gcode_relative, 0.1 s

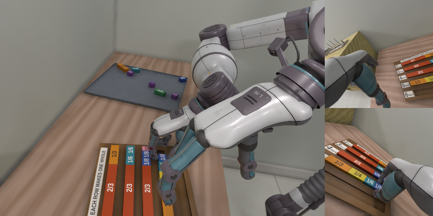R 651 -60 40, 5 -1 -100, 100 -7 5, 12, tips 22 35 153, 23 80 155, 9 54 86. L 650 233 262, 0 0 -100, -98 -18 0, 119, tips 22 14 152, 30 -130 154, 6 -130 154. Base. Camera 799 489 543, -19 -84 -51, -98 15 13

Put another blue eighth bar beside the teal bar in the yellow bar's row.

T1 G91 G1 X0.5 Y-0.4 Z-0.3 A0.0 B0.1 C0.0 S16.0
